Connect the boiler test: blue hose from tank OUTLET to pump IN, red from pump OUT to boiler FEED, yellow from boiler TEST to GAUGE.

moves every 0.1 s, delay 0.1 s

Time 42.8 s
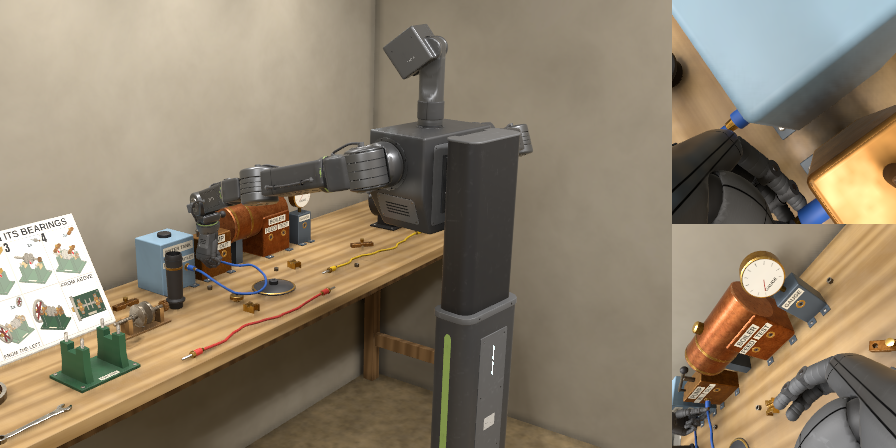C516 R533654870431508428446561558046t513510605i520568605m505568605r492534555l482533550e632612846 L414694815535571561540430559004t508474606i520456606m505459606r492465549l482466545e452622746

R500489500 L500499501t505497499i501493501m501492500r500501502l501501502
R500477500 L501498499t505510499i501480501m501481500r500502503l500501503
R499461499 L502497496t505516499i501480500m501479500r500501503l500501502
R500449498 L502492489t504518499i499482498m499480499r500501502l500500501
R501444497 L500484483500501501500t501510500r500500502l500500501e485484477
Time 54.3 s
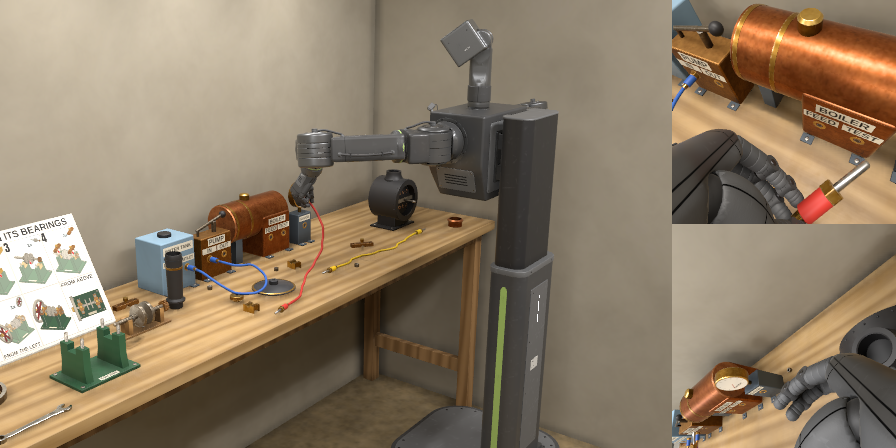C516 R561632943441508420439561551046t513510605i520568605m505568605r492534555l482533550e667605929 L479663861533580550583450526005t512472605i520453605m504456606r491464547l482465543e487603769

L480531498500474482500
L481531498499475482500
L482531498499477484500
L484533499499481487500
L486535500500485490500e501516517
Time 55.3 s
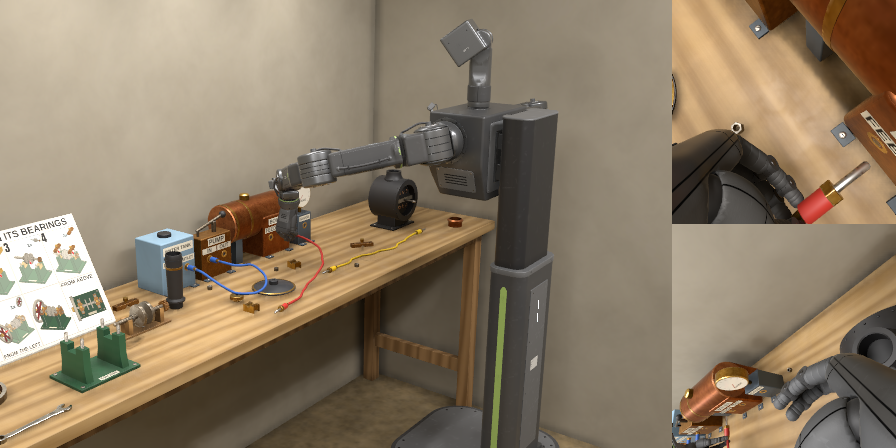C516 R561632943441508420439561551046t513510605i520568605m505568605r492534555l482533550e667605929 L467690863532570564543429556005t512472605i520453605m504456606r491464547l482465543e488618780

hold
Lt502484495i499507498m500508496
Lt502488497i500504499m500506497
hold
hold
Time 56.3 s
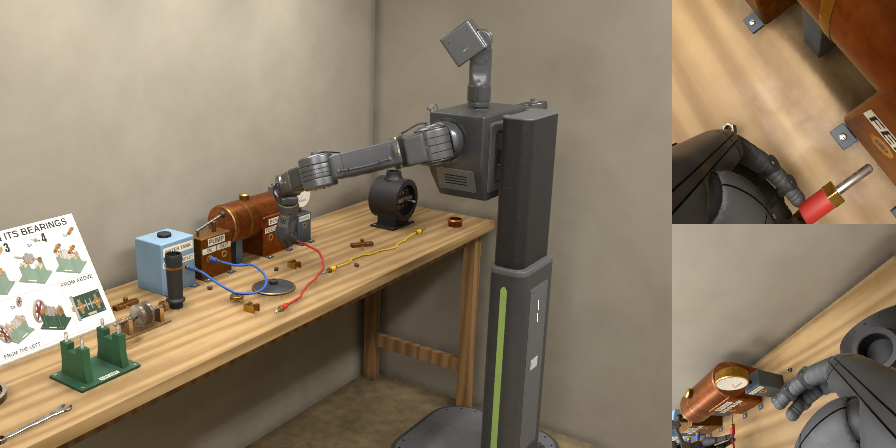C516 R561632942441508420439561551046t513510605i520568605m505568605r492534555l482533550e667605929 L466693863531570564543430556006t512473605i520453605m505456606r491464547l482465543e489621782

L494503499
L493502500
L493501501
L493500503499500500500
L492500504
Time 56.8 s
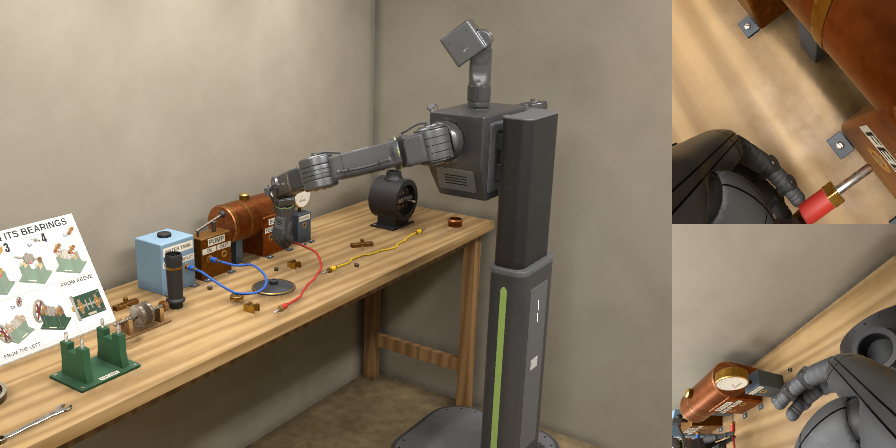C516 R561632942441508420439561551046t513510605i520568605m505568605r492534555l482533550e667605929 L463694864532570564543429556006t512473605i520453605m505456606r491464547l482465543e489622783

L493499505
L495499503
hold
hold
hold
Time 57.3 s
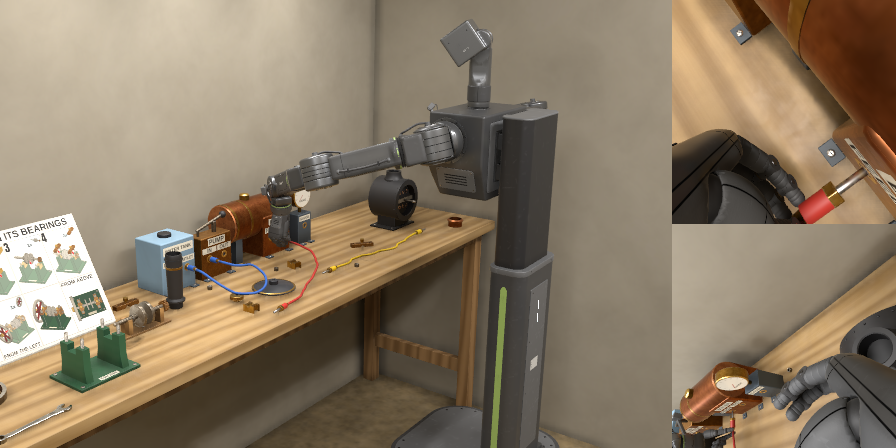C516 R561632943441508420439561551046t513510605i520568605m505568605r492534555l482533550e667605929 L461694865532571563543430557006t512473605i520453605m505456606r491464547l482465543e490622787

L498499500
L496499501t502483495i498507498m500509496r500500501l500500501
L493499504t502482494m500509495
L491499505i498508497
L489499507t502482494m499510495r500500499
L487499509t502479492i498509496m498511494l500500499
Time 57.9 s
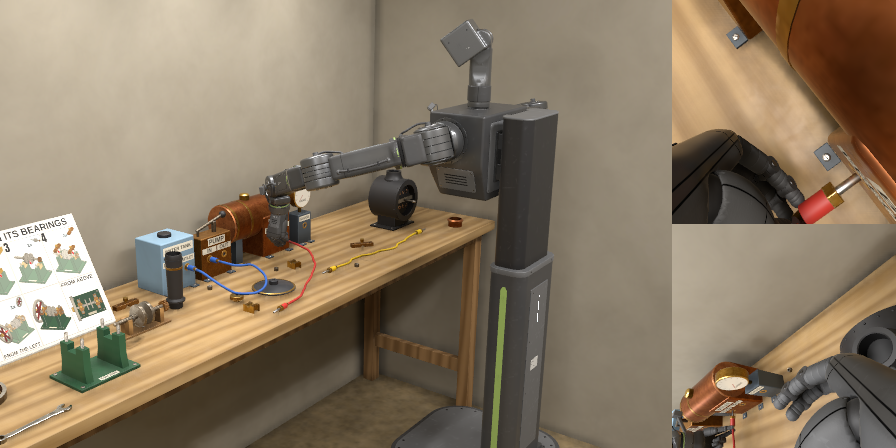C516 R561632942441508420439561551046t513510605i520568605m505568605r492534555l482533550e667605929 L459694866533571563543430557005t512473605i520453606m506456606r491464548l481465543e490622789

L486500510t503476491i498511496m498512494
L486499510t504473489i498512496m499514493
L488499508t507470487i498513495m501515491
L491499507t509468486i497513494m500517490
Lt511466484i497514493m498518489
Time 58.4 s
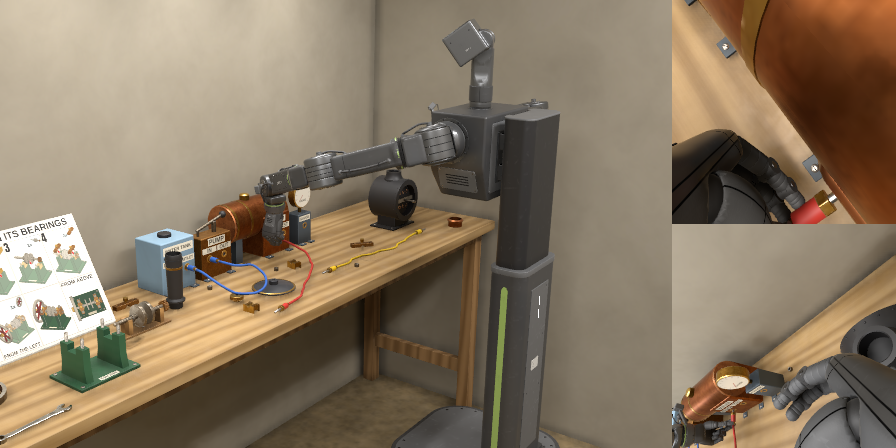C516 R561631942441508420439561551046t513510605i520568605m505568605r492534555l482533550e667605929 L456694868533571562543430557004t505472605i520455605m505456607r492464547l481465543e492624795

Lt511470488i498512495m498516491
Lt510475491i500509496m498513493r500500501l501500501
Lt509481495i500506498m499511495r500500502
Lt509483495i499505498m499510495l501501502
Lt508481495i499506498r500501502l500501502
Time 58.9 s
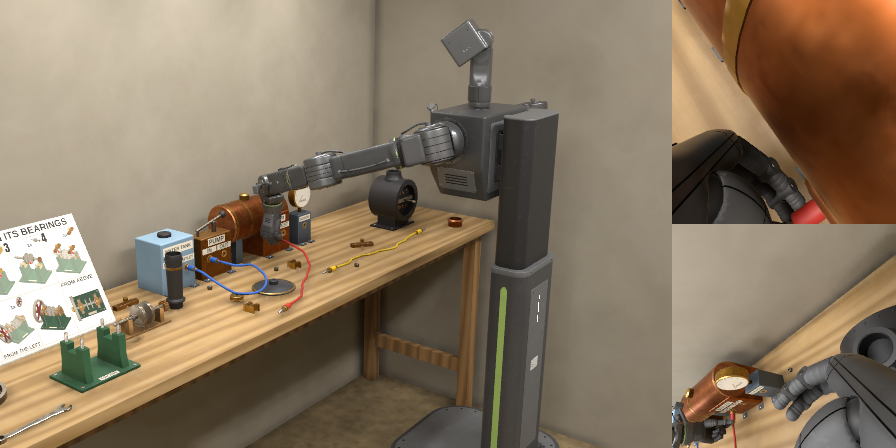C516 R561632942441508420439561551046t513510605i520568605m505568605r492534555l482533550e667605929 L454694870533571563542430557005t505473605i520455605m507456607r492464548l482465543e492624796

Lt508480494i499507497m497511494
Lt508479493i498508497m496512494
Lt508477493
hold
L498498503t508475492i498509497m496513493
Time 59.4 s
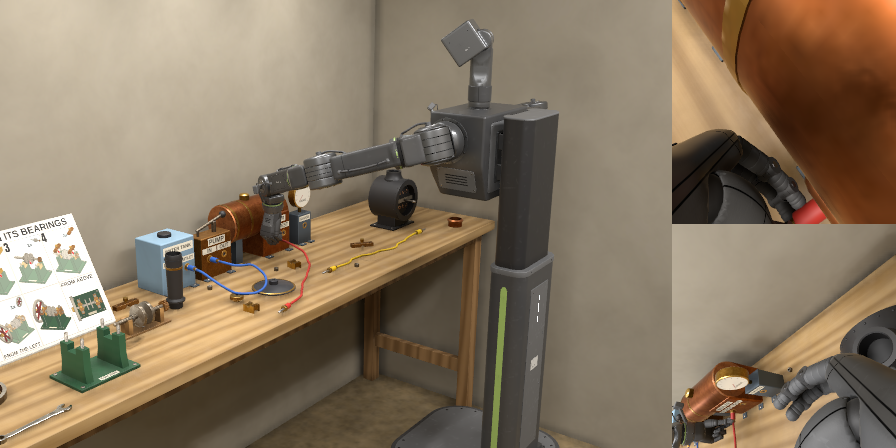C516 R561632942441508420439561551046t513510605i520568605m505568605r492534555l482533550e667605929 L455694870533571562542430557005t506473605i520455605m508456607r492465550l482466545e492624796

L497498503t509474490i498510496m496514492
L496499504t509473490i497511496m496515492
Lt509471489i497512495m496516491
hold
Lt510469487i497512494m497517490
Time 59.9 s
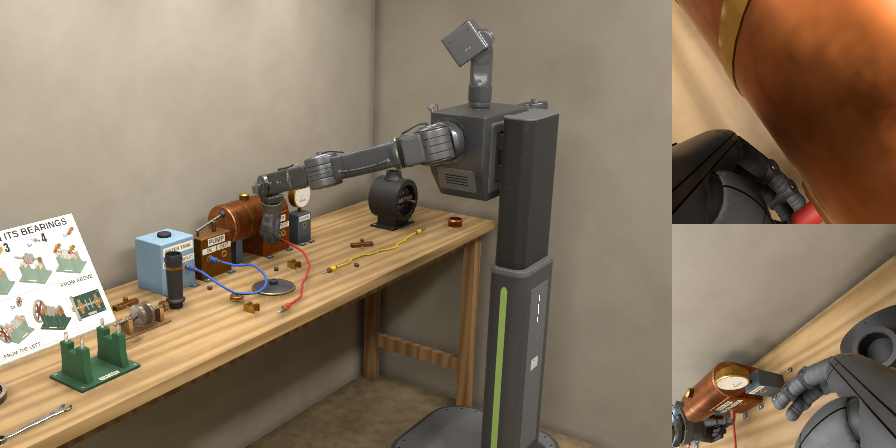C516 R561632942441508420439561551046t513510605i520568605m505568605r492534555l482533550e667605929 L454694870533571562542430557004t505473605i520456606m506456607r492465550l482466545e492624797

Lt510471489i497511495m497516491r500499499
Lt509477493i498508497m498513494
Lt509483496i500505498m499510495r500500501
L497498504t509481495i498506498l501500501
L495498505t509480494m498511494
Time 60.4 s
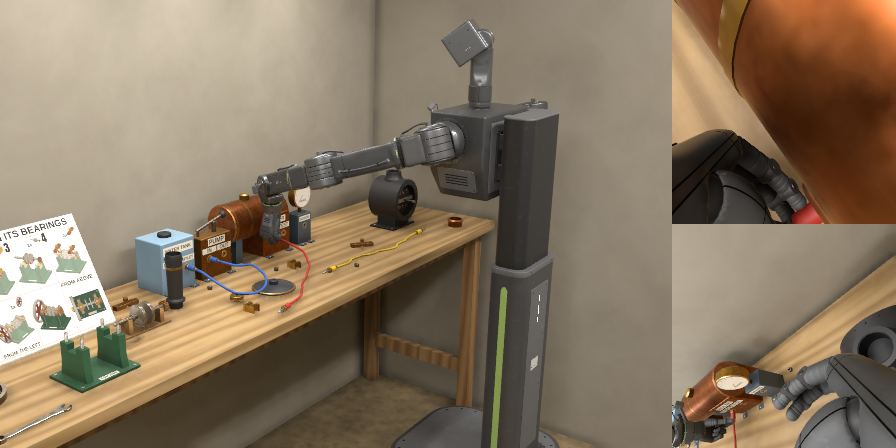C516 R561632942441508420439561551046t513510605i520568605m505568605r492534555l482533550e667605929 L454694870533571562542430557005t505474605i520456605m507457607r492465550l482466545e492624797

L495498506t509478494i498507498m497512494
Lt509477493i498508497
Lt509476492m497513493
Lt510480495i499507497m501512494
Lt510485497i499505498m502509495r500500501
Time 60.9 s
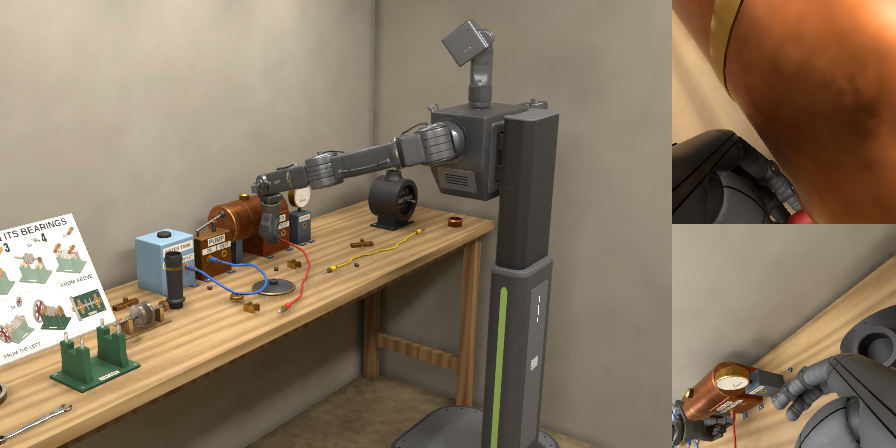C516 R561632942441508420439561551046t513510605i520568605m505568605r492534555l482533550e667605929 L453694870533571562542430557004t503473605i520456606m505457608r492465551l482466546e493624799

Lt509483496m499510495l500500501
Lt509481495i498506498
Lt509480495m497511495
Lt509479494i499507497m497512494
Lt509478494i498508497
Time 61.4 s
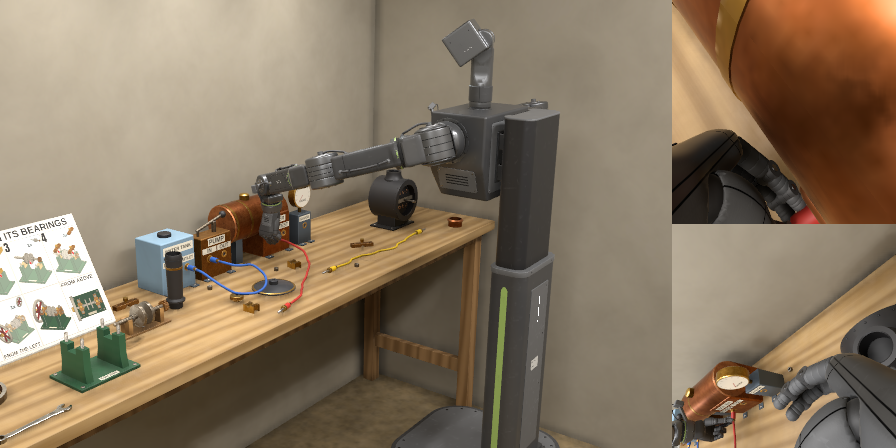C516 R561631942441508420439561551046t513510605i520568605m505568605r492534555l482533550e667605929 L453694870533571562542430557004t504473605i520456606m505457608r492465552l482466547e493624799

Lt510480495i499507497m501512494l500500499
Lt511484497i499505498m504509495
hold
Lr500501501l501500501
L496500505m500510495
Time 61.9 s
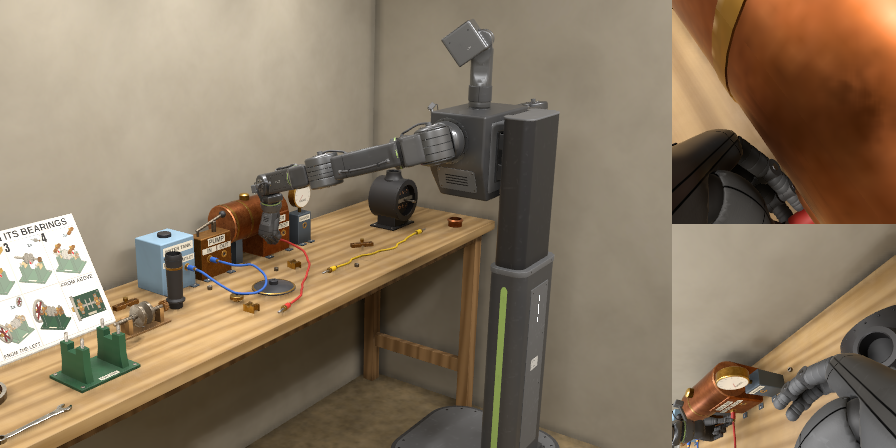C516 R561631942441508420439561551046t513510605i520568605m505568605r492534555l482533550e667605929 L453694870533571562543430557004t503473605i520456606m505456608r492465552l482466546e492624799

L494500506t510482496m499511495
Lt510481495i498506498m499511494
Lt511479495i498506498m499512494
L496499506t511479494m498513493r500500499
Lt512483497i499504499m497511495
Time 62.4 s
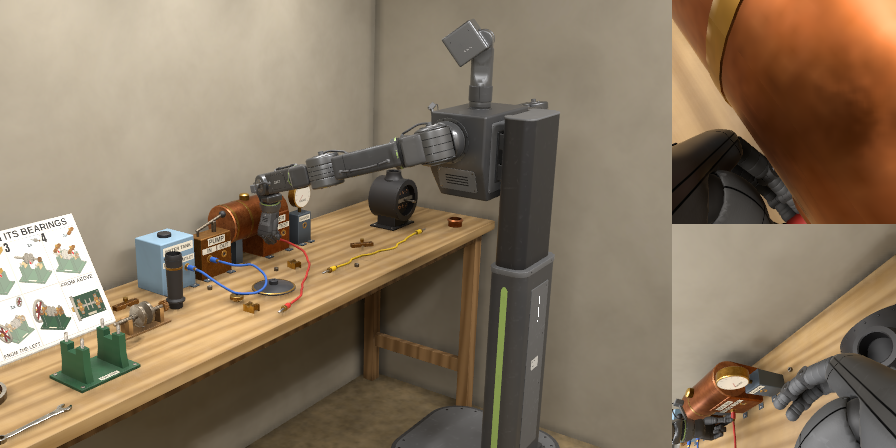C516 R561631942441508420439561551046t513510605i520568605m505568605r492534555l482533550e667605929 L452694871533571562543430557004t501473605i520458605m508456608r492466552l482466547e493624800

hold
hold
R498502497503499500500 L500500504r500500501
R496504491508497499500 L501499502t513488498i500500499m500506496l500500501
R492509482516493498500 L502498500t513501500i502488501m501491498r500500502
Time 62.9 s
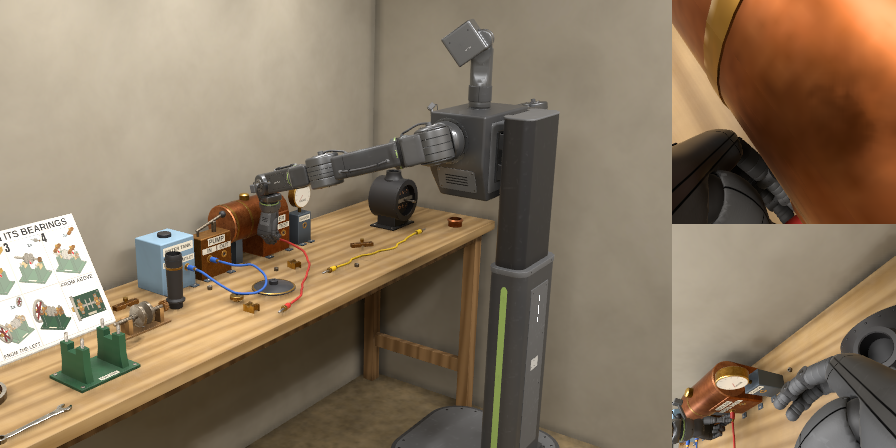C516 R561632942441509420439560552046t513510605i520568605m505568605r492534555l482533550e667605929 L452694871533571562543430557004t500473605i519458606m505455608r492466552l482466547e493624800

R489512474523490497500 L502496497t511514500i501478500m500482498l500500501
R486516466529487496500 L500491491501500500500t510517500i500477500m500480498r500500502l500500501
R484518459534486496500 L499485484502501500500t507515499i499483499m499483498l500500501
R483519454537484496500 L499473478505502502500t503507500i499492500m500491499e489484465
R483520452538484495500 L500462476508505504500i500497500r500500501l500501501
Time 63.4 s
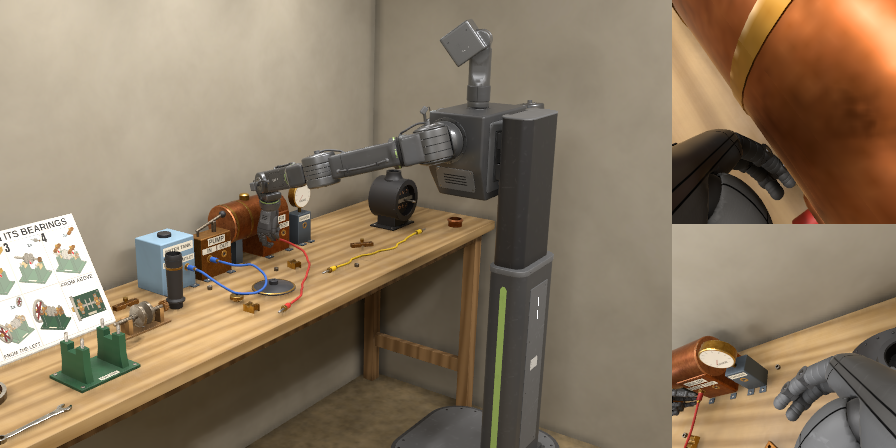C516 R556640930455541421433544560046t513510605i520568605m505568605r492534555l482533550e665606930 L452691869533570563543429556044t512489604i520433605m505433605r492466555l482466549e491622795

R482521452538484495500 L504453475514509506500
R482522453538484495500 L508449474519513509500
R481522454538484496500 L515450469524517511500
R482521454538484496500 L520454462527519513500
R482521454538484496500 L526463452529520514500
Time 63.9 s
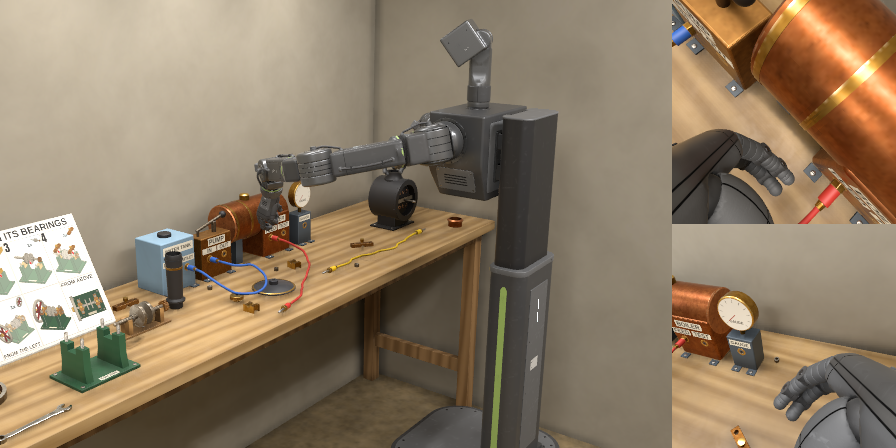C516 R549650912477581446421517559046t513510605i520568605m505568605r492534555l482533550e655612934 L455672858536558573558425531047t513490605i520431606m506431605r492466555l482467550e488615771

R483520455537484497500e440525506 L529472443530520514500
R484518459533486497500e440523503 L530479438530520513500
R487516465528489498500e446519500 L529482438528519513500
R492510477518493499500e462513498 L526485444525517512500
L521487453521514511500
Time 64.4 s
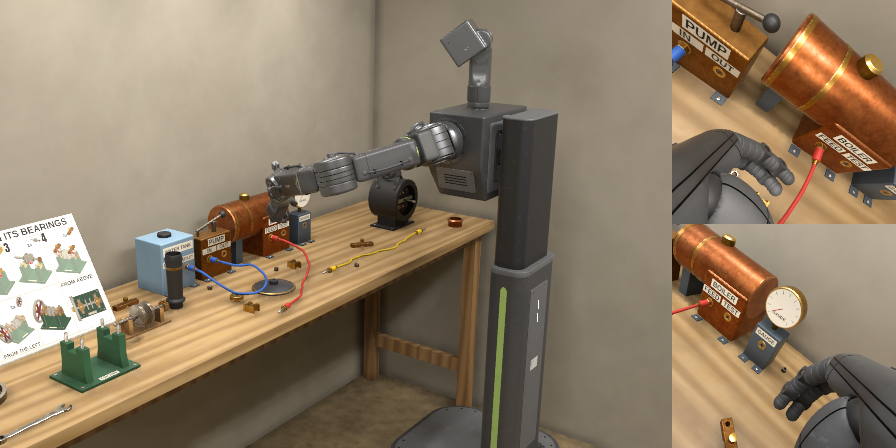C516 R542659896489598485411497545046t513510605i520568605m505568605r492534555l482533550e632621937 L466661836549534580573434483047t513490605i520431606m506431605r492466555l482467550e500612737

L513491469514509508500
L507495484508505504500
hold
hold
hold
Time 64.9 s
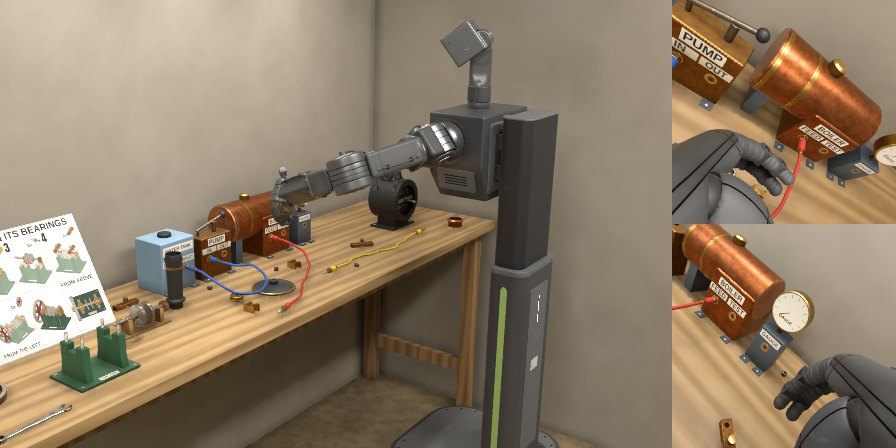C516 R542660894489599489410495543046t513510605i520568605m505568605r492534555l482533550e628623936 L471658826555526580576444466047t513490605i520431606m506431605r492466555l482467550e508609726

hold
B500502500
B500508500
B500517500
B500526500
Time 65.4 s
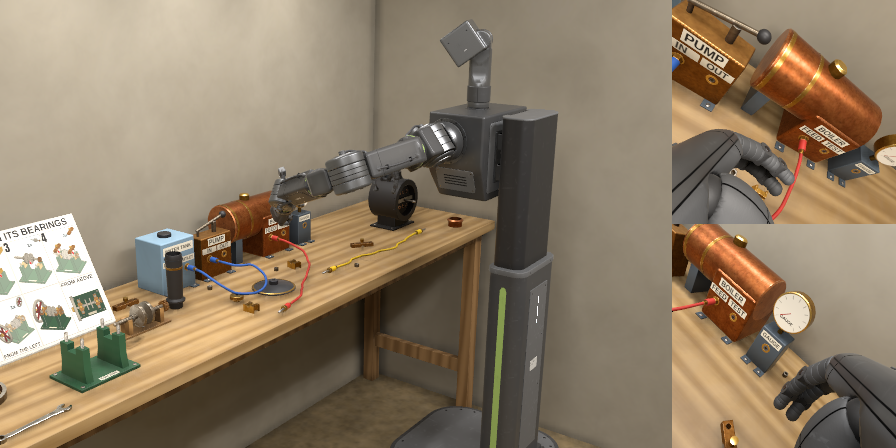C516 R541660893489599489410495543046t513510605i520568605m505568605r492534555l482533550e627623935 L470658824555526580576444466047t513490605i520431606m506431605r492466555l482467550e507609725

B500534501
B499541501
B499547501
B499553500
B500557500
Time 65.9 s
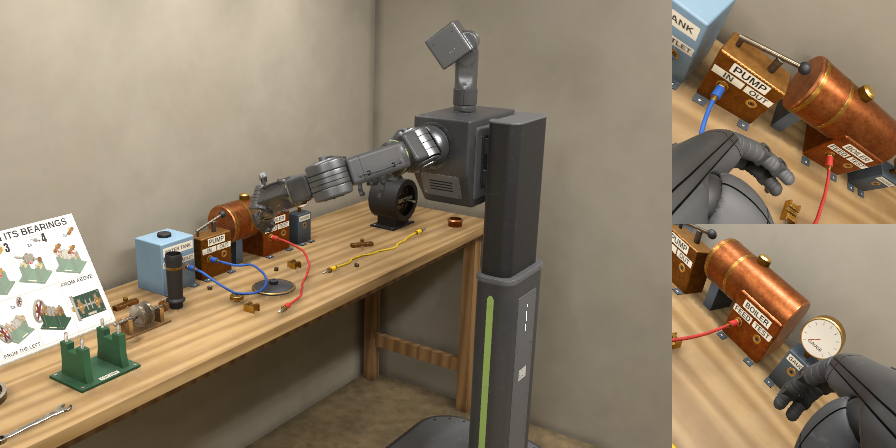C516 R528660876489599489410495543046t513510605i520568605m505568605r492534555l482533550e615623920 L457658807555526580576444466047t513490605i520431606m506431605r492466555l482467550e496609710

B500561501
B499563501
B499565501
B499564501
B500563501
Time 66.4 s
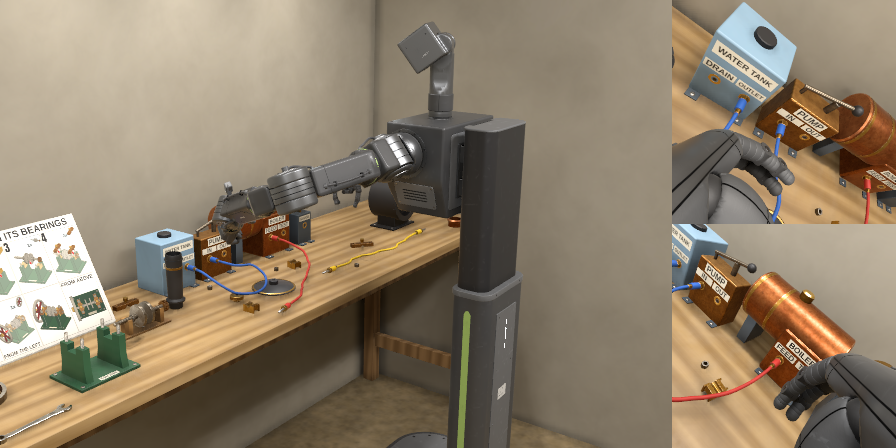C516 R507660849489599489410495543046t513510605i520568605m505568605r492534555l482533550e595623894 L436658779554525580576444466047t513490605i520431606m506431605r492466555l482467550e476609683

B500560501
B500556501
B499551501
B499546500
B499539500
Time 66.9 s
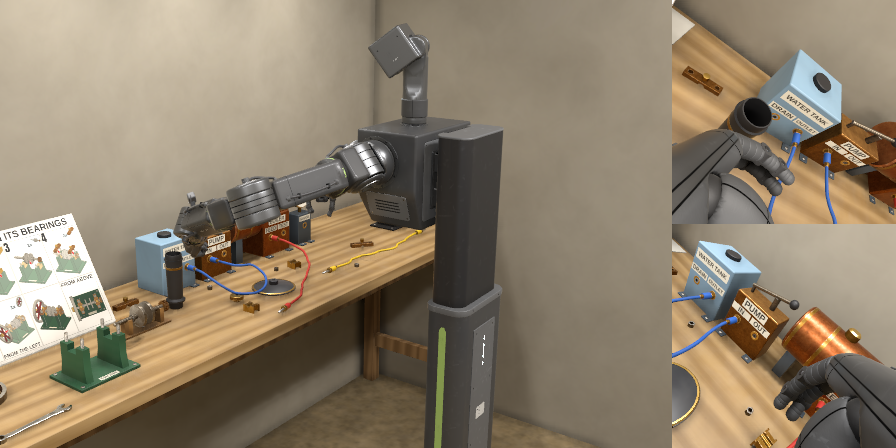C516 R488660824489599489410495542046t513510605i520568605m505568605r492534555l482533550e576623869 L418658755554525580576444466047t513490605i520431606m506431605r492466555l482467550e458609658

B500531500
B500523501
R502500502500500500500 B500514500
B500506500
hold
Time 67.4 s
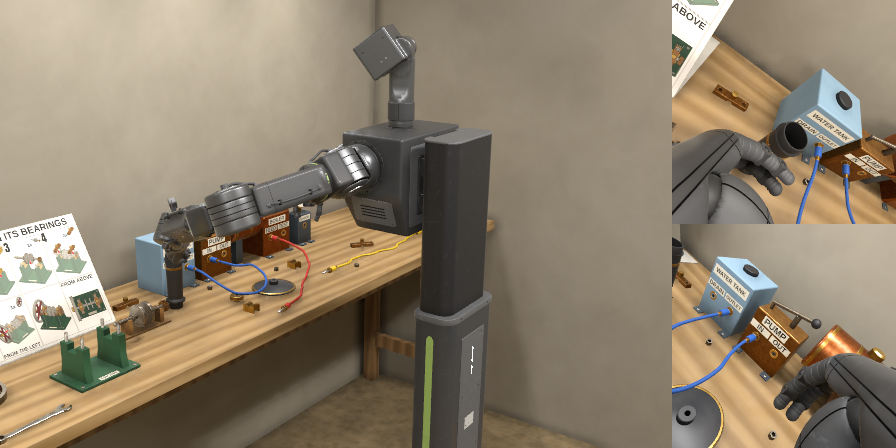C516 R480660813489599489410495542046t513510605i520568605m505568605r492534555l482533550e567623857 L410658744554525580576444466047t513490605i520431606m506431605r492466555l482467550e449609646

hold
hold
hold
hold
hold
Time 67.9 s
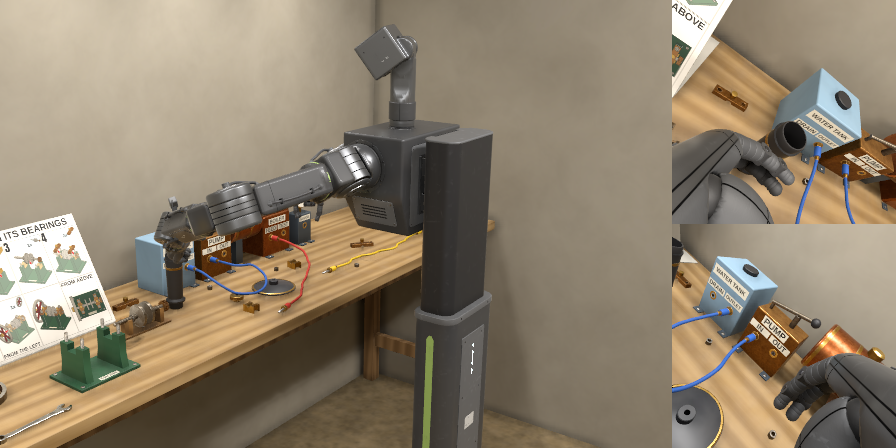C516 R481660814489599489410495542046t513510605i520568605m505568605r492534555l482533550e566623857 L410658744554525580576444467047t513490605i520431606m506431605r492466555l482467550e449609645

hold
hold
R500502495e494498500
R498505488e486496500
R495511476500499500500e474496499
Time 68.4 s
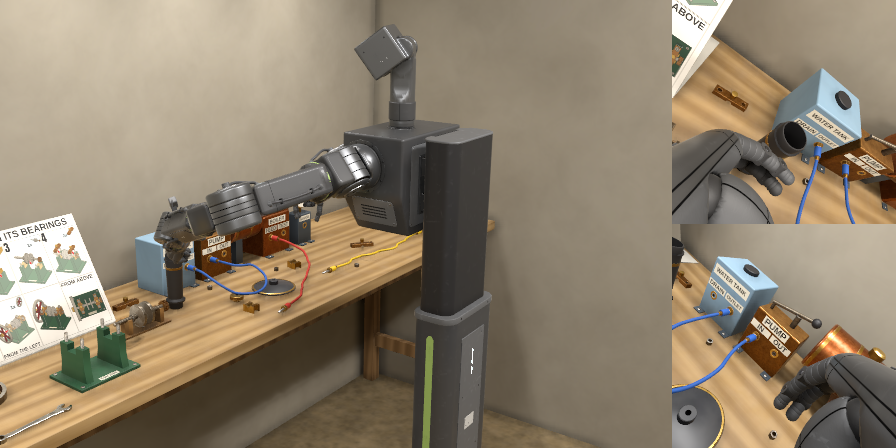C516 R481660813489599489410495542046t513510605i520568605m505568605r492534555l482533550e566623857 L410658744554525580576444467047t513490605i520431606m506431605r492466555l482467550e449609645

R492516464e461499496
R490522452500498500500e447499491
R488526443500498500500e435498485
R487528438500498500500e427496478
R486529437500498500500e422490470
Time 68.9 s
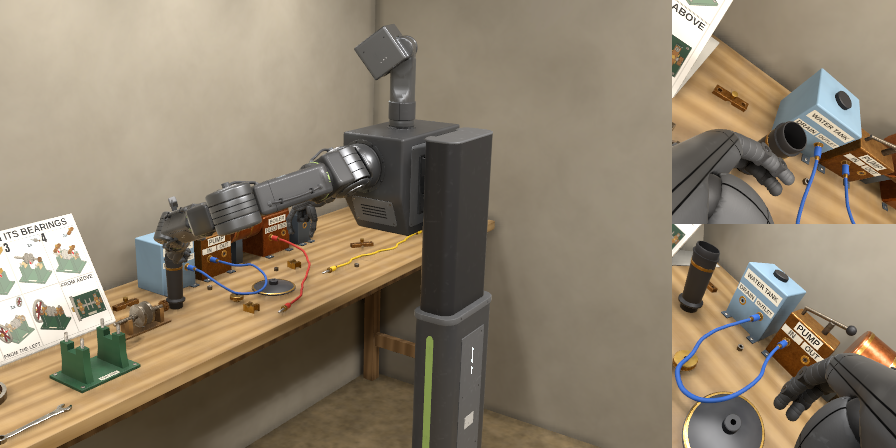C516 R476668796490599489409495541046t513510605i520568605m505568605r492534555l482533550e549622854 L410658744554525580576444467047t513490605i520431606m506431605r492466555l482467550e448609645

R487531440500498500500e424486464
R488533445500498500500e432489459
R491537455500498500500e447498461
R494539466e465510467
R497538479e482519477
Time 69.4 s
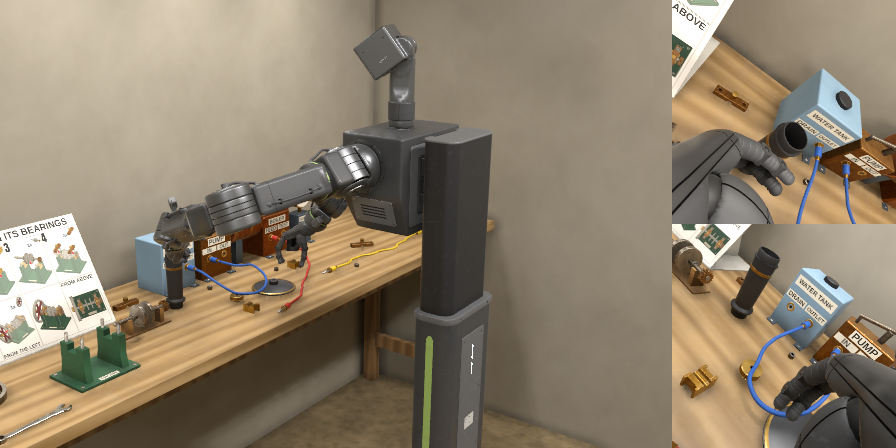C516 R470682773490599489408495538046t513510605i520568605m505568605r492534555l482533550e520619840 L410658744554525580576444466047t513490605i520431606m506431605r492466555l482467550e449609645

R499534489500499501500e493521485
R501524496e499515493
hold
hold
hold
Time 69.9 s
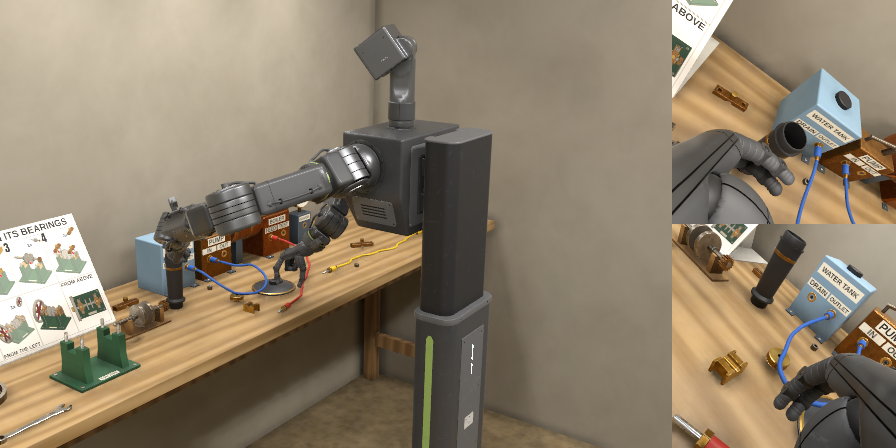C516 R469693769490599489407495537046t513510605i520568605m505568605r492534555l482533550e515625834 L410658744554525580576444466047t513490605i520431606m506431605r492466555l482467550e449609645

hold
hold
hold
hold
R502499501
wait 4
R501505500500501500500t500506500i500495500m500495500
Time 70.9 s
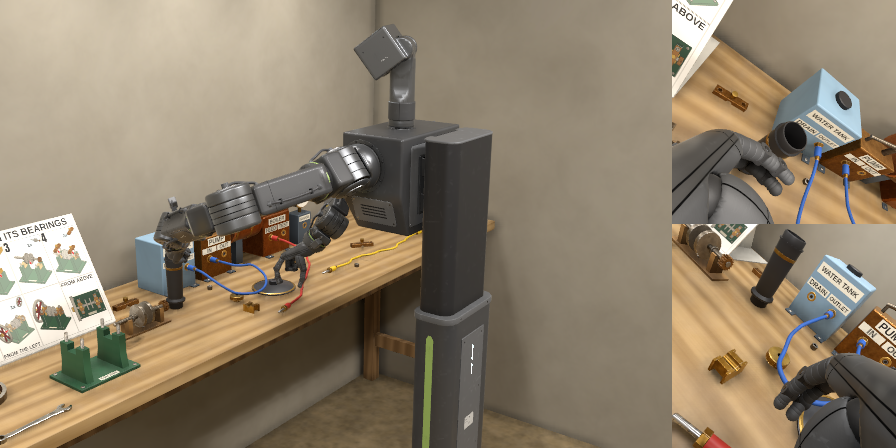C516 R470693769490599489407495537046t513510605i520568605m505568605r492534555l482533550e515625834 L410658744554525580576444466047t513490605i520431606m506431605r492466555l482467550e448609645

R501512499
R502519498500502500500i500495500m500495500
R503524497500502500500t500504500i500495500m500495500
R503525497500502500500t500504500i500495500m500495500e500516491
R502525497500502500500t500504500i500495500m500495500e499515490
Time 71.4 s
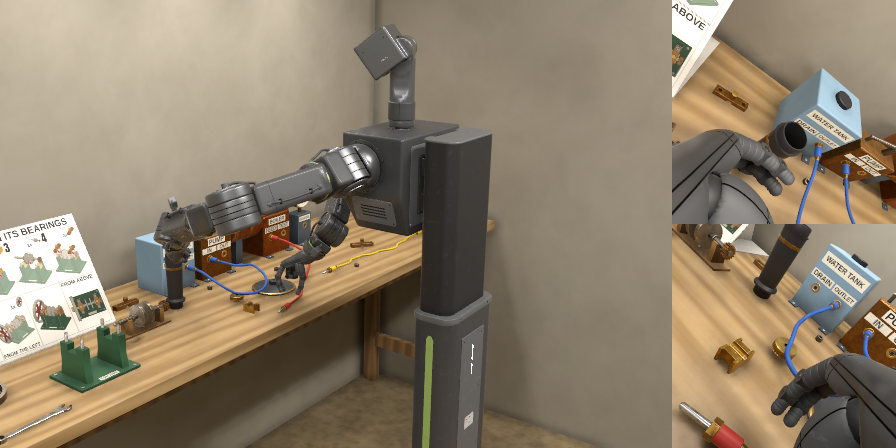C516 R470700769490599489408495539032t513516605i520561605m505561605r492534555l482533550e516629833 L410658744554525580576444466047t513490605i520431606m506431605r492466555l482467550e449609645

R502520497t500504500i500495500m500495500
R502516498t500504500i500495500m500495500
R501509500t500505500i500495500m500495500
Rt500505500i500495500m500495500
Rt500505500i500495500m500495500
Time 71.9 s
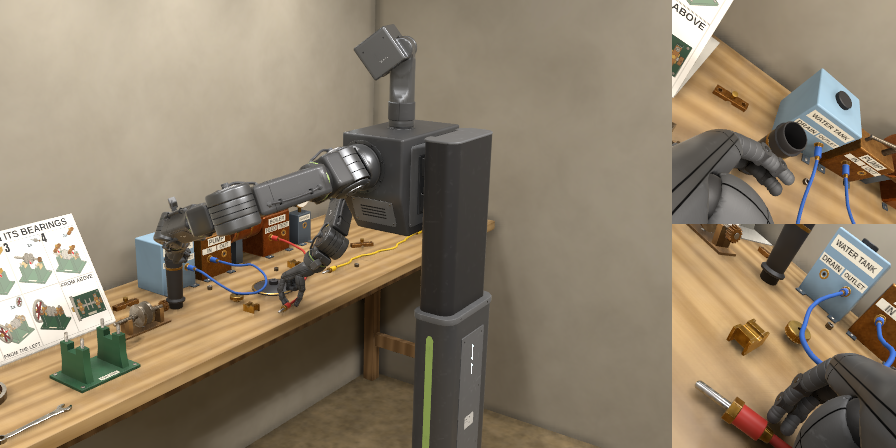C516 R470707768490599490409495541018t513523605i520554605m505554605r492534555l482533550e516634830 L410658744554525580576444466047t513490605i520431606m506431605r492466555l482467550e449609645

Rt500505500i500495500m500495500
Rt500505500i500495500m500495500
Rt500505500i500495500m500495500
Rt500505500i500494500m500495500
Rt500501500i500499500m500495500
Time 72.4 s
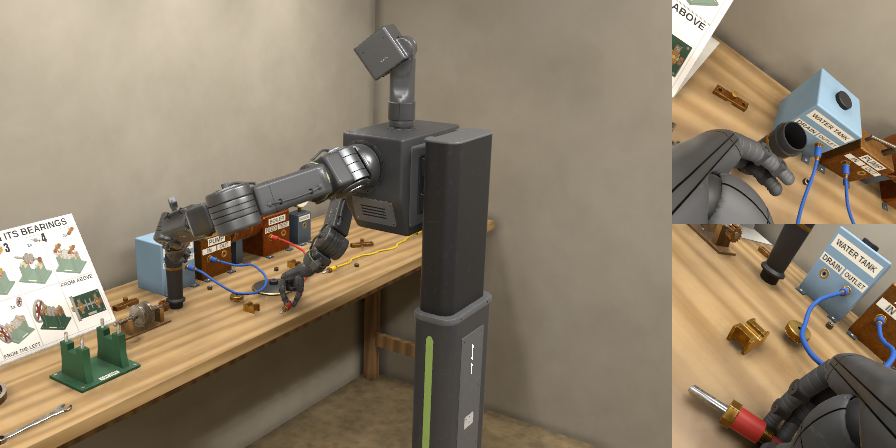C516 R470707768490599490409495541006t513528605i520548606m505547606r492534555l482533550e516634830 L410658744554525580576444466047t513490605i520431606m506431605r492466555l482467550e449609645

Ri499500499m500494499
Rm500493499
Rt500506498i499497499m500497498
Rt500512497i499495499m499496497l501500499
Rt500514496i499494499m499496497r500500497l501500498
